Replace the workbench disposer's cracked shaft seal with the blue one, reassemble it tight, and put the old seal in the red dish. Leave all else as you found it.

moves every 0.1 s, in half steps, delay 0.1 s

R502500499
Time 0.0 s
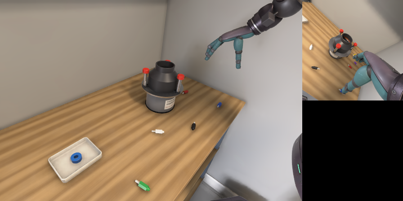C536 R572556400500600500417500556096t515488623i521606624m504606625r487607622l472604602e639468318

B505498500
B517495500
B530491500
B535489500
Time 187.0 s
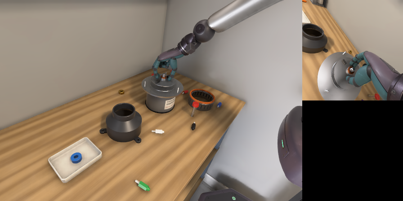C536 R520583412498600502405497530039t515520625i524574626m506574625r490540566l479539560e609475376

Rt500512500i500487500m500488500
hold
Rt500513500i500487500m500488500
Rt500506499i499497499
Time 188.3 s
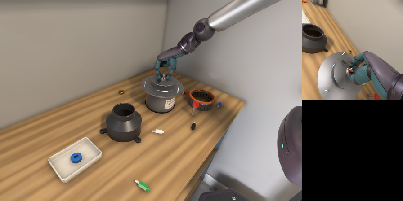C536 R520581412498600502404497530017t514529624i525564626m505560624r491540561l480539555e610474375

R501444498
R499454498t505525491r499501498l500501498
hold
R502488499
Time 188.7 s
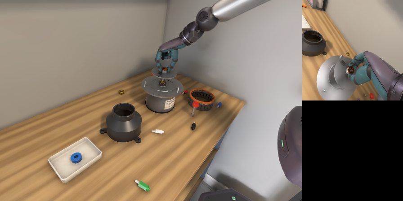C536 R520572411498600502405497530017t513529624i526563626m505560624r490540558l479540553e612471370

Rt506525491i496483494r500501499l500501499
hold
hold
R500488477500504500500r500501499
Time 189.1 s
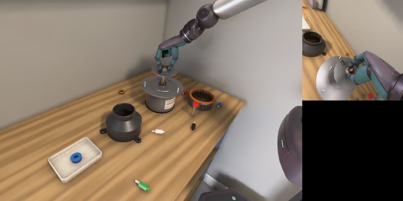C536 R520571411498600502405497530017t514529624i526563626m505560624r490542557l478541551e612470370

R498480453500512500500
R495482423500520500500
R494492406500526500500
R494508404500526500500
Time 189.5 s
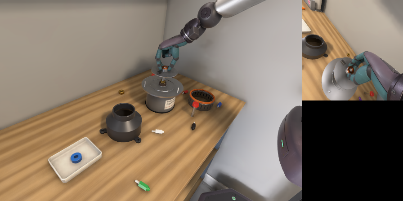C536 R519569405498600502406497535017t515529624i525563626m505559624r490542556l478541551e610467362

R495522410500524500500e456484410
R496532420500522500500e452494419
R496536429500520500500e448500420
R496536435500518500500
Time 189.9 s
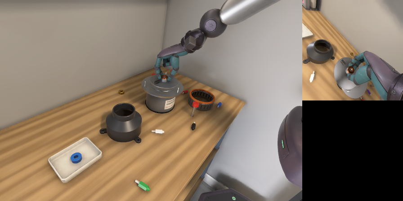C536 R518573388498600502413497549017t515529624i525563626m505559624r490542556l478541551e603463345

R498536436500518500500i495482494m500493497r500501500l500501500
R498538435500518500500
R497538433500518500500
R496544427500520500500
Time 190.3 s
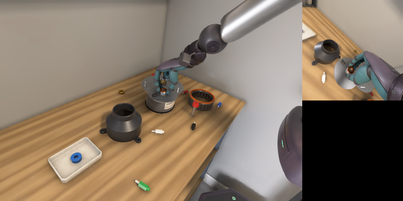C536 R518580377499600502419498559017t515529624i523564626m505559624r490543556l478542551e593465329

R495548419501524502500
R495552410502526501500
R494554406502526501500
R494556406500524500500
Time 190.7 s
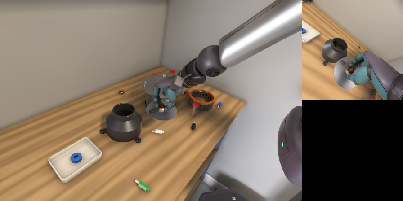C536 R516589363499600502428497570017t515529624i523564626m505559624r490543556l478542551e584472307

R495556408500524500500
R495556410500524500500
R495556410501524502500
R499566426500522500500t503525491i498481493
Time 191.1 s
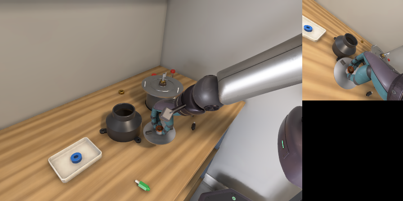C536 R515600346499600503440497580017t515529624i523564626m505559624r490543556l478542551e581486283

R501574446500516500500
R503572472
R501560489
R501536498
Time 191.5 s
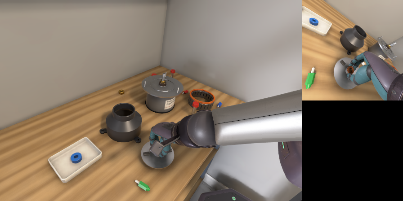C536 R515613335499600503449497586017t514529624i523564626m505559624r490543556l478542551e579500269

R502516499
Rt503525491i498484495m500491496
hold
hold
